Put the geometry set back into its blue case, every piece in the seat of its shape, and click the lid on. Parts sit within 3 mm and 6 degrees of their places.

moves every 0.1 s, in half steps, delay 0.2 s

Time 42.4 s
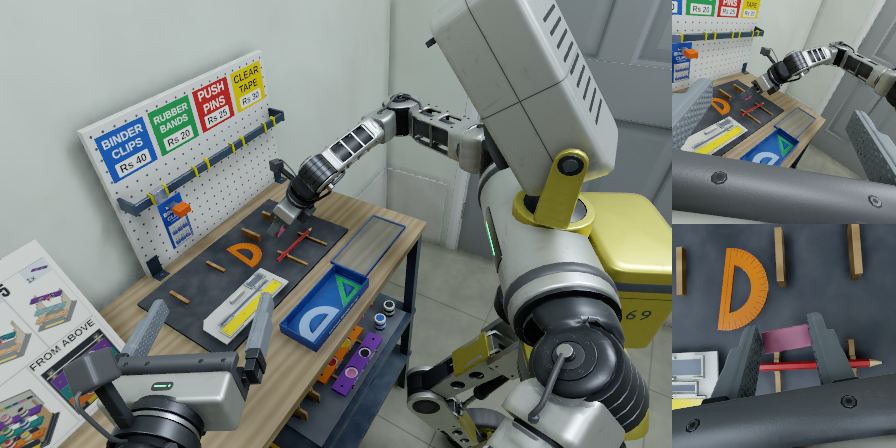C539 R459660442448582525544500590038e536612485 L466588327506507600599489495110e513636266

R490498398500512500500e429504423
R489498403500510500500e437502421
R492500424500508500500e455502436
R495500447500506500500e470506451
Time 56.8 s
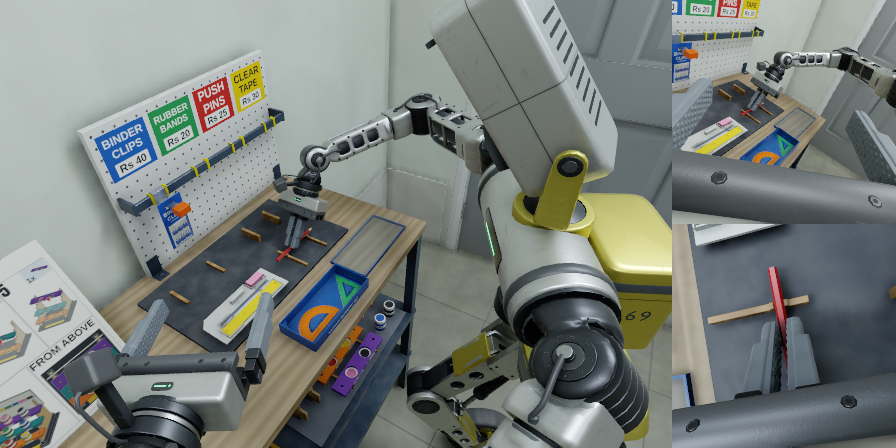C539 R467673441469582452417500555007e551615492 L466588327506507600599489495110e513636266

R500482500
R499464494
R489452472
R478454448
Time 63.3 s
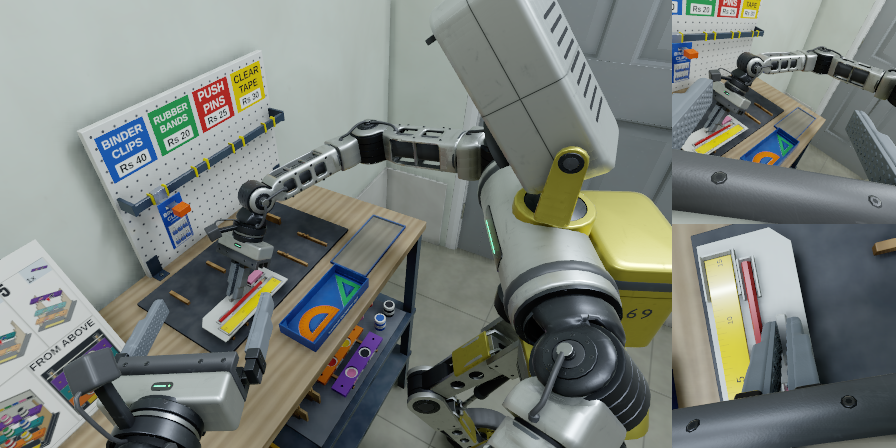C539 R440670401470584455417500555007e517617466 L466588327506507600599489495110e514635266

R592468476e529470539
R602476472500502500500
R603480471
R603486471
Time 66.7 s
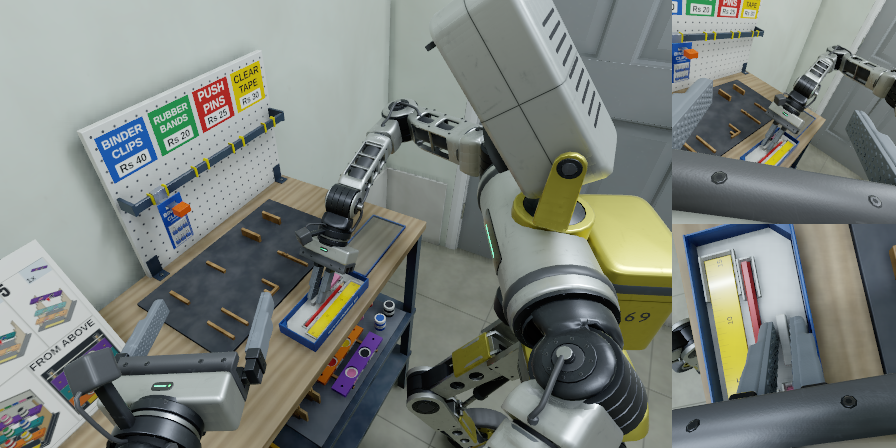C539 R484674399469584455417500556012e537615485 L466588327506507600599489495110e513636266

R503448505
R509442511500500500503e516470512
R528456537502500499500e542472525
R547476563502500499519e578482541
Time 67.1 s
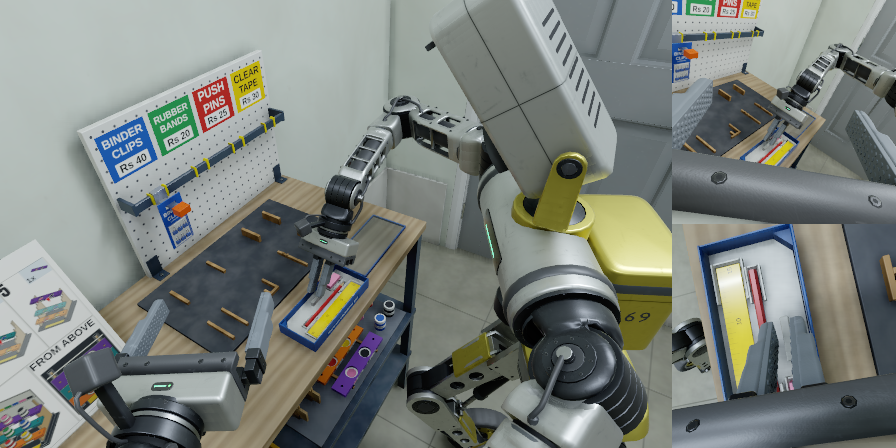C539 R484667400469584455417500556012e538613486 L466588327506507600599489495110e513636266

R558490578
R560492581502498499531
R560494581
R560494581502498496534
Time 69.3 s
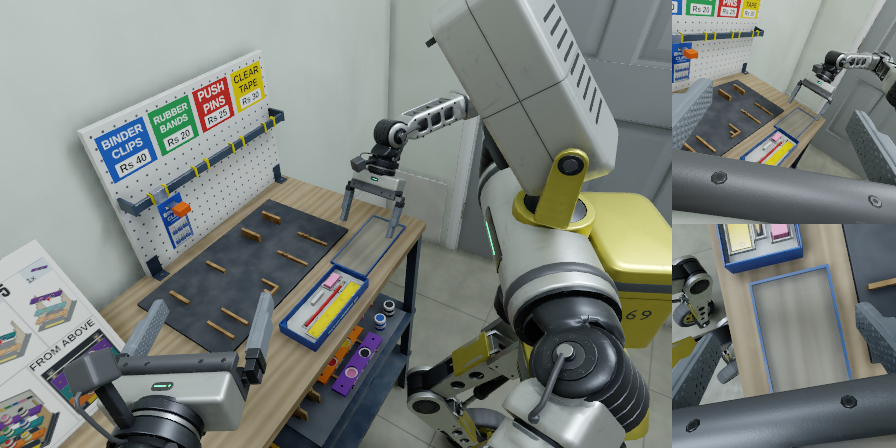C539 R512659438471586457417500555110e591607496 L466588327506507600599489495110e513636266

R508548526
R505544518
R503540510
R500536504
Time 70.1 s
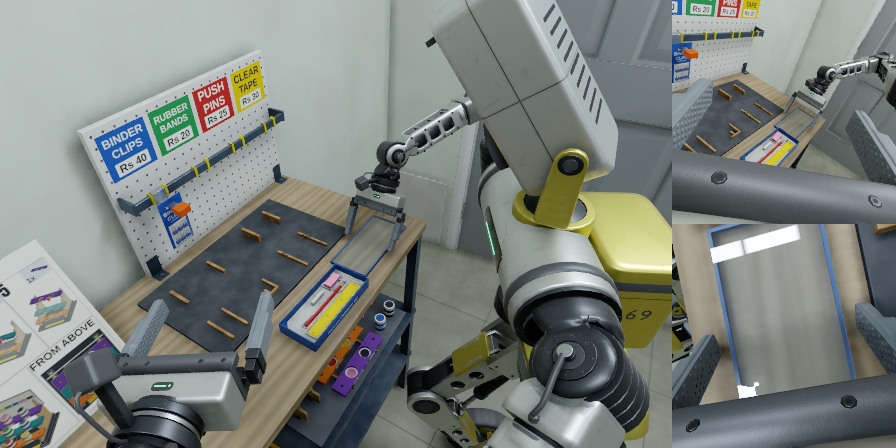C539 R514676446472586457416500555110e593607496 L466588327506507600599489495110e513636266

R500500500
R500500500500500500476
hold
hold
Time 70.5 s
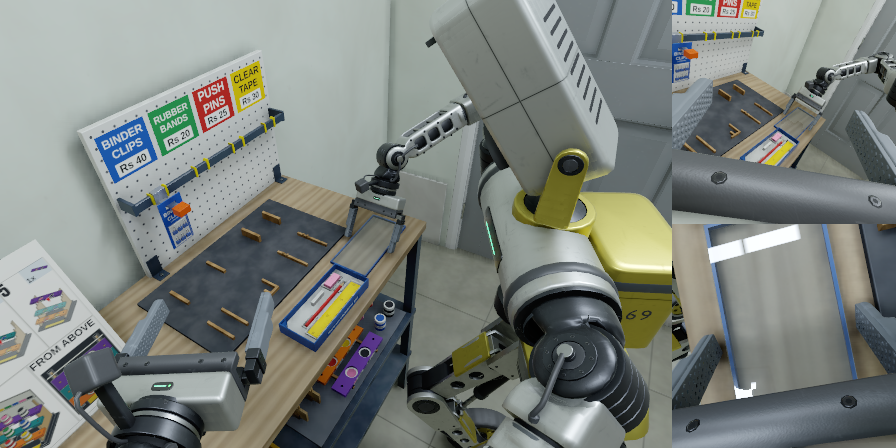C539 R514677446472586457416500555110e593607496 L466588327506507600599489495110e513636266

hold
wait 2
R500482500e506504499
R499462498e511504499
R493446488e504504500
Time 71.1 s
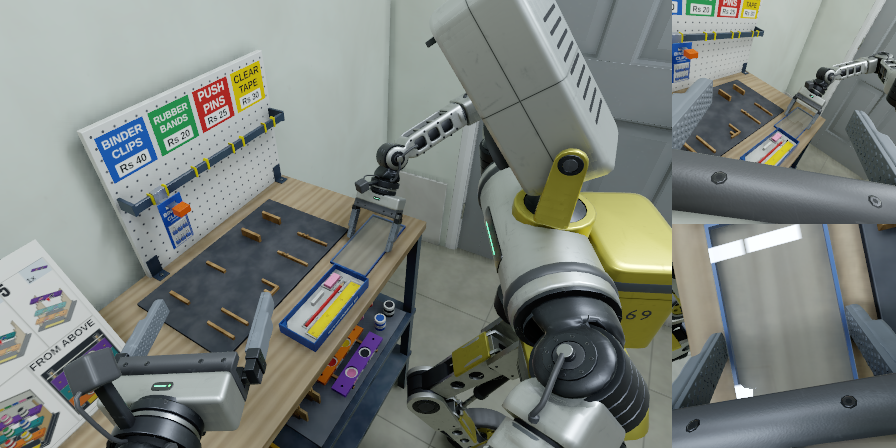C539 R514678446472586457416500555096e593607496 L466588327506507600599489495110e513636266

R483444470
R471452445
R459464424
R453474414500502500500
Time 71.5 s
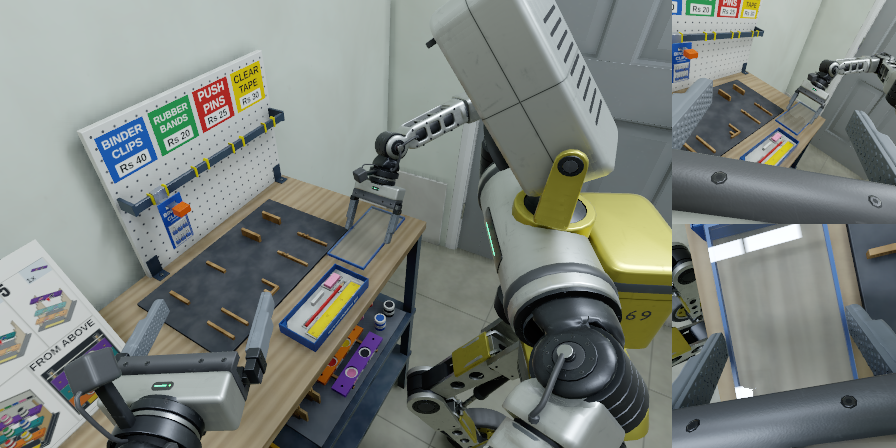C539 R513668443472586457416500555096e593608496 L466588327506507600599489495110e513636266

R452478412
R452482412e383498493
R451486413e381492480
R450490411
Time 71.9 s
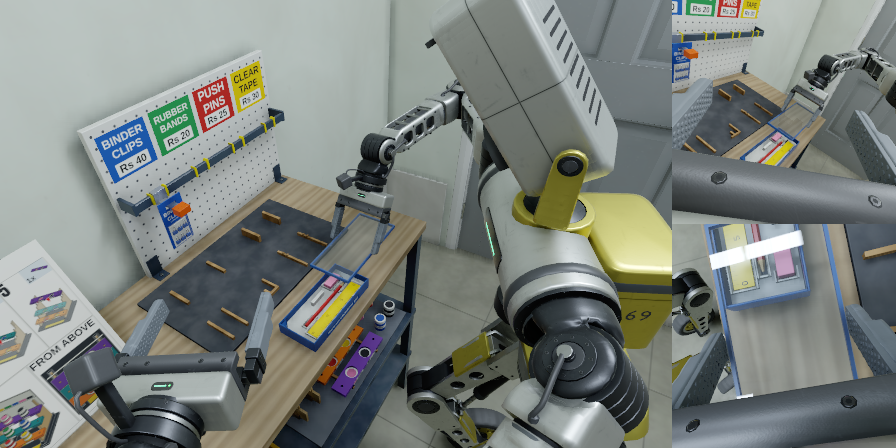C539 R503661426472586457417500555096e572609497 L466588327506507600599489495110e513636266

R452492412
R454492411
R457492416498502501500
R465494435
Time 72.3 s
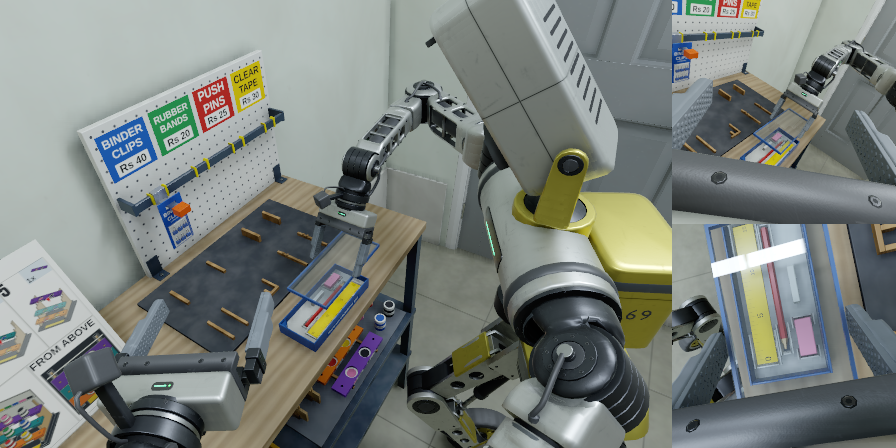C539 R493659407472586457417500555096e547608491 L466588327506507600599489495110e513636266

R475496456
R487498477
hold
hold
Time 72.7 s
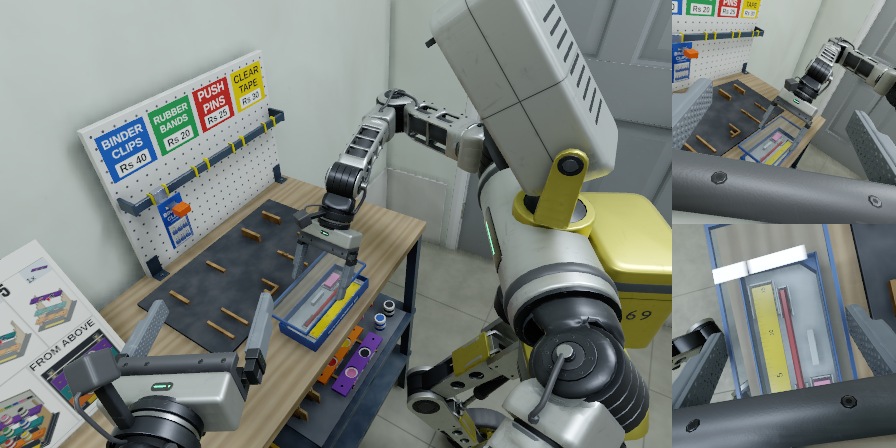C539 R485658392471586457417500556096e531608482 L466588327506507600599489495110e513636266

hold
hold
R509516511e509498508
R515534522
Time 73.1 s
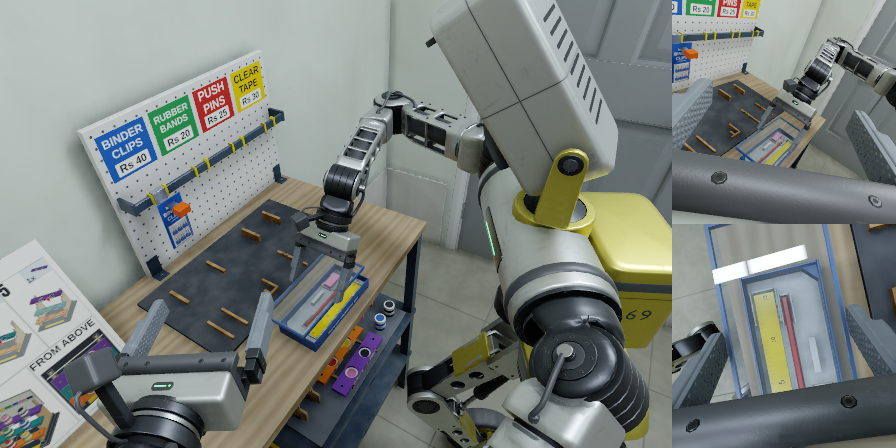C539 R485658392471586457417500556096e530608481 L466588327506507600599489495110e513636266

R515546526
R515550522
R510544513
R503536505
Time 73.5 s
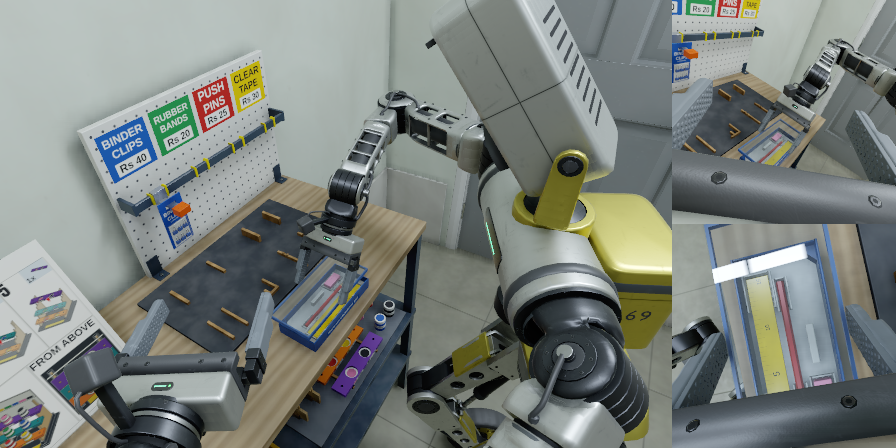C539 R487664395471585457417500556096e534610484 L466588327506507600599489495110e513636266

R498524501
R500512500
hold
R500502500
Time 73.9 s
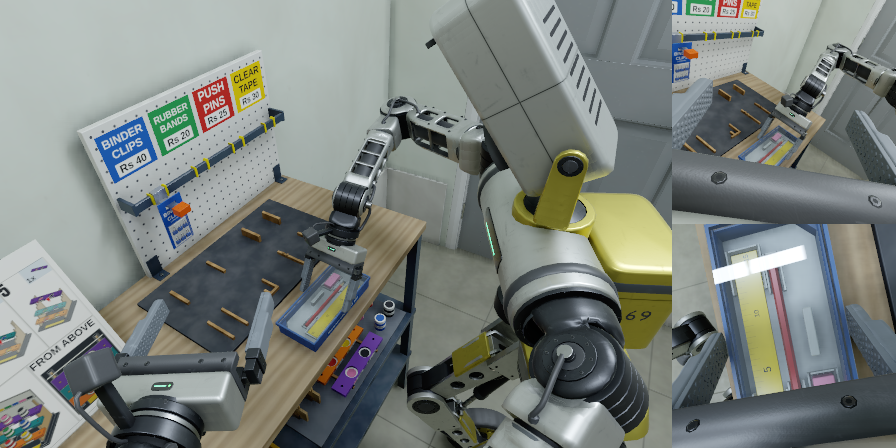C539 R488672397471586457417500556096e535613484 L466588327506507600599489495110e513636266

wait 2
R500512500
R501520502
R501530502
R502538503
R501538502
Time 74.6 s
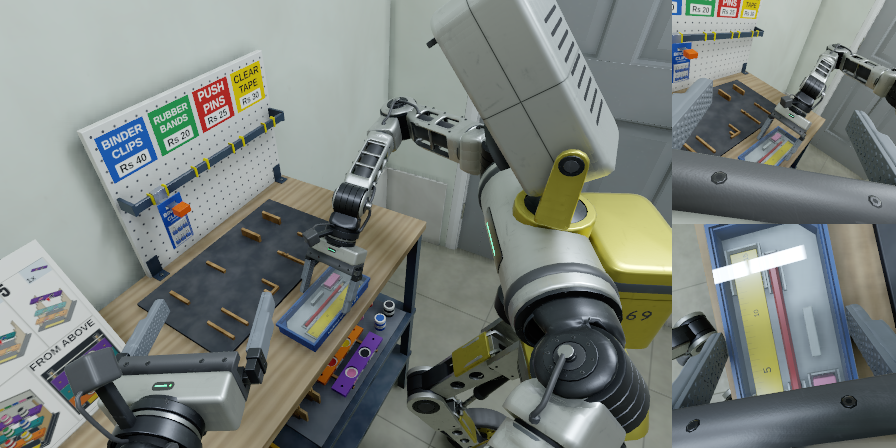C539 R488672397471585457417500556096e536614484 L466588327506507600599489495110e513636266

hold
hold
R501522502503500498500
R500508500502500499500
R500498500
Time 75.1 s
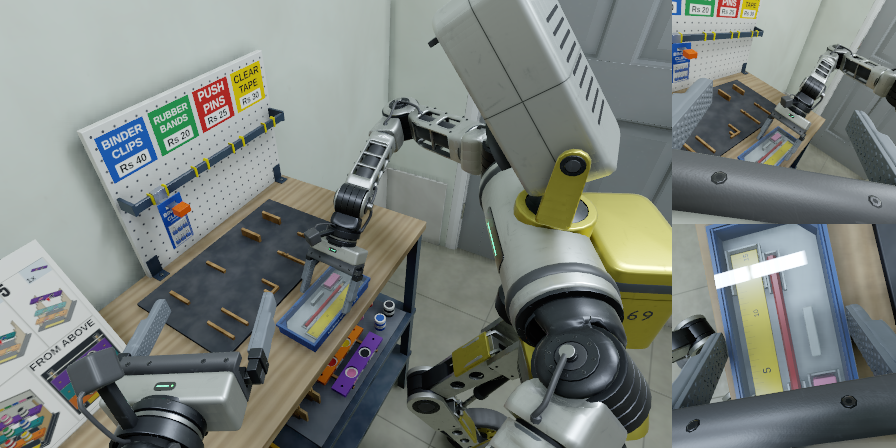C539 R488672397470584455417500556096e536614485 L466588327506507600599489495110e513636266

R500490500
hold
R499492498
R500496500498500501500
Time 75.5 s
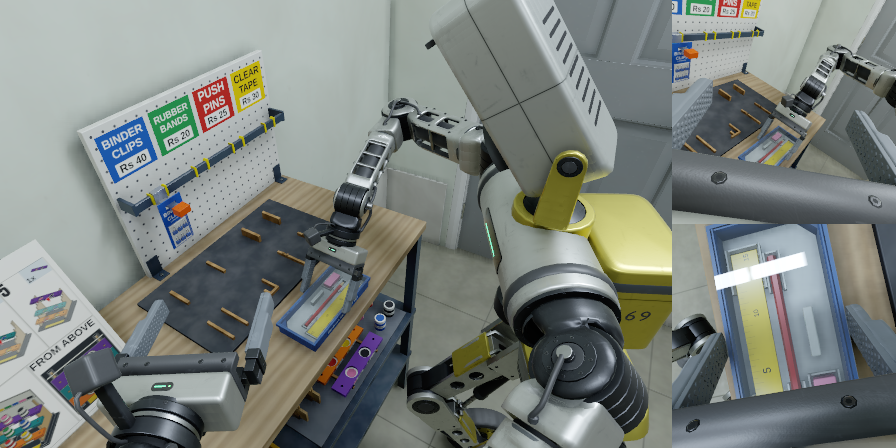C539 R488672397470585456417500556096e536614485 L466588327506507600599489495110e513636266

hold
hold
hold
R500504500
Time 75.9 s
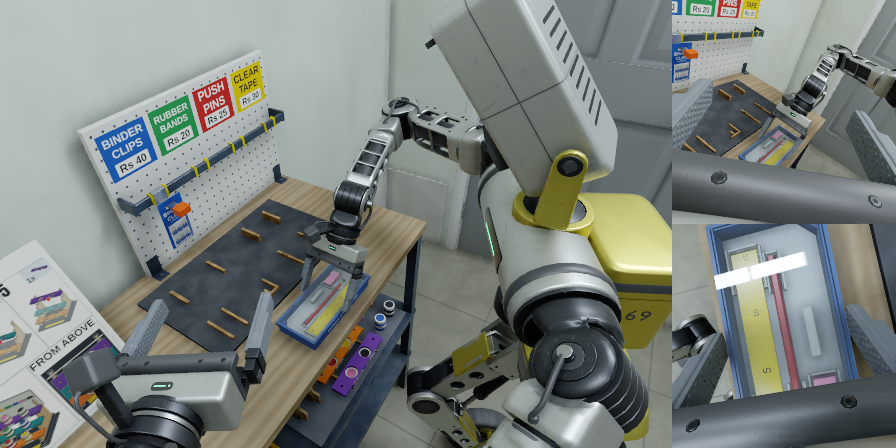C539 R488671397470584455417500556096e537614485 L466588327506507600599489495110e513636266

R500510500500500500514
hold
hold
R500502500
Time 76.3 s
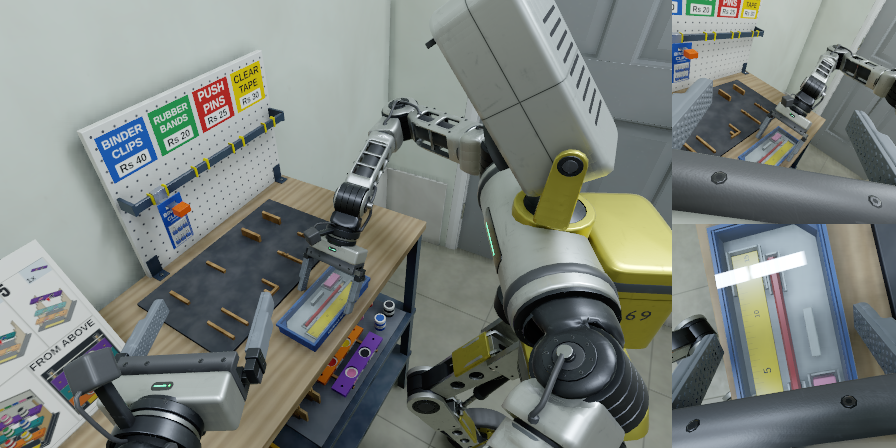C539 R488672397470584455417500556110e537614485 L466588327506507600599489495110e513636266

R500498500
R500480500e498482501
R502460499
R505442493
R511430482
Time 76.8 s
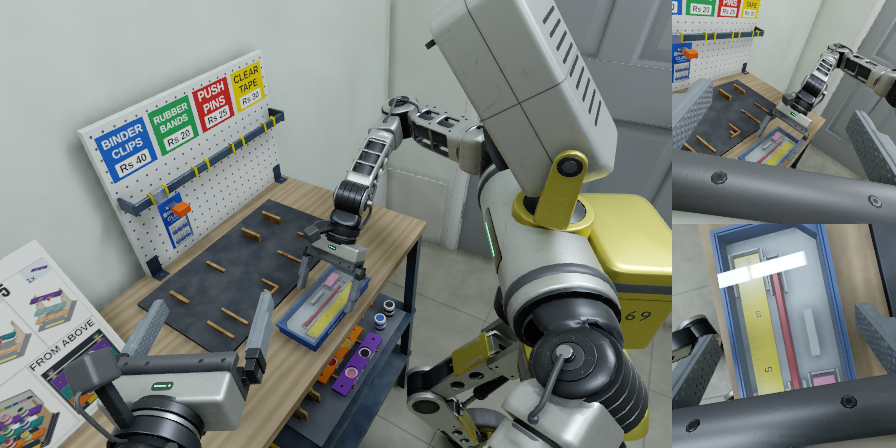C539 R488669397470584455417500556110e536613485 L466588327506507600599489495110e513636266

R523426464
R534428451
R533442456
R522460469
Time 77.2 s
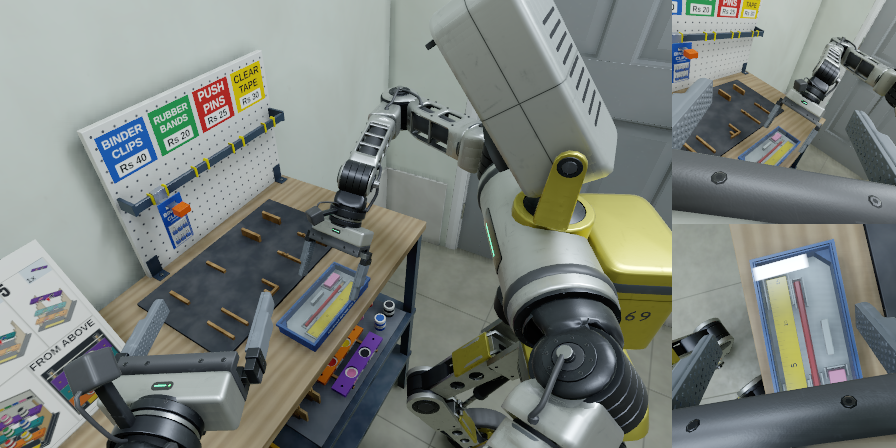C539 R492655391470584455417500556110e535607484 L466588327506507600599489495110e513636266

R510480485
R503494494
hold
hold
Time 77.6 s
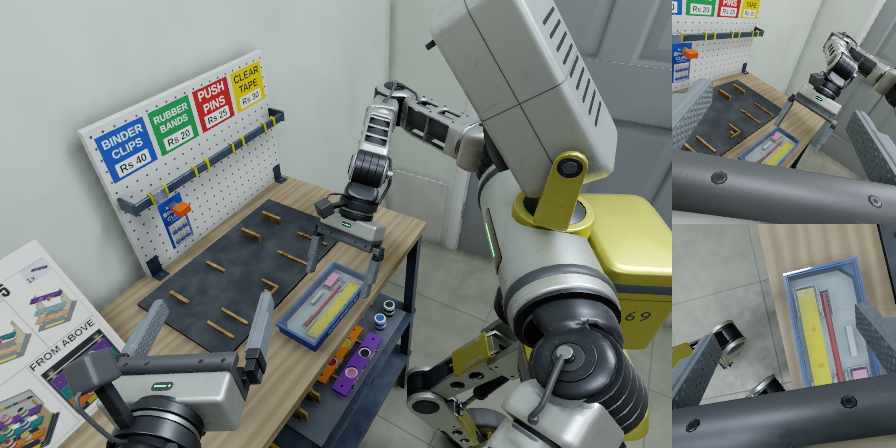C539 R496647386470584456417500556110e530603480 L466588327506507600599489495110e513636266

hold
hold
hold
hold
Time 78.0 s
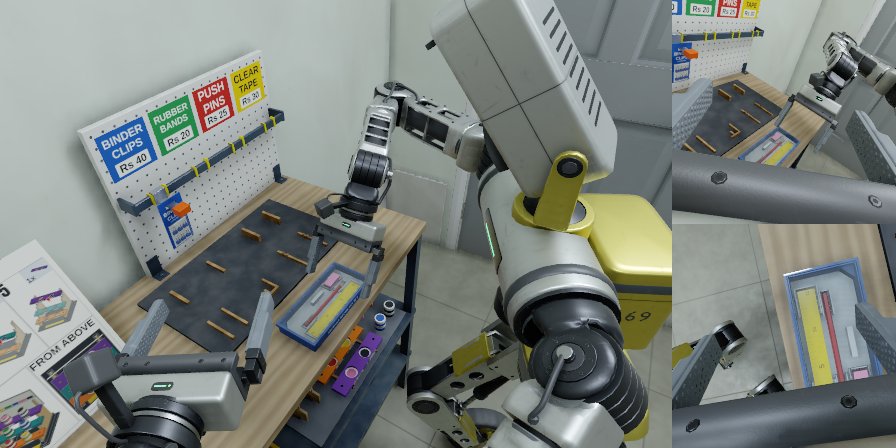C539 R496647386470584455417500556110e530603480 L466588327506507600599489495110e513636266

hold
hold
hold
hold
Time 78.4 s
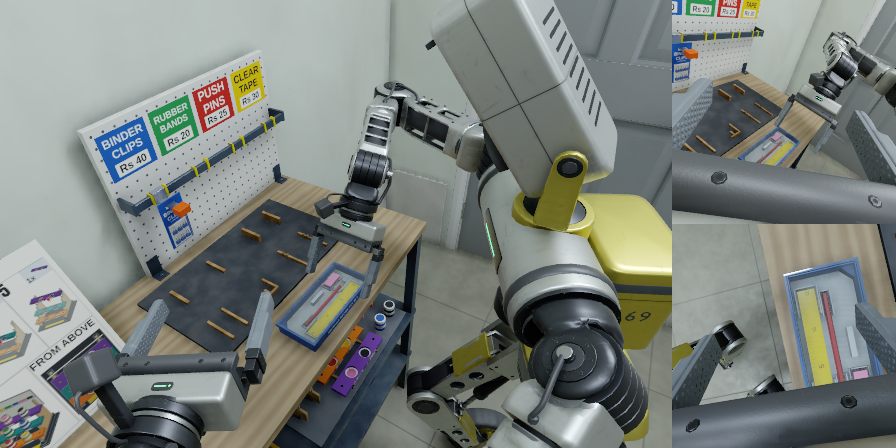C539 R496647386470584455417500556110e530603480 L466588327506507600599489495110e513636266

done
